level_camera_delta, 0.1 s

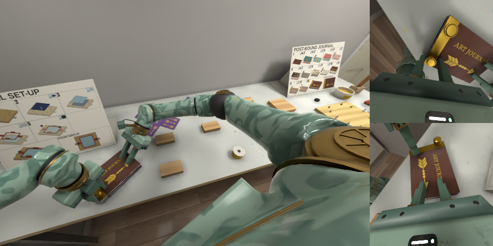R -243 496 264, -48 63 -61, -79 0 61, 30. L -296 490 134, -1 100 1, 38 0 93, 32. Base. Head -34 47. Camera 538, 0 73 68, 100 0 0

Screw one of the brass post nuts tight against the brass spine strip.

R501512499502500498500 L500501501500441499500 B500500500
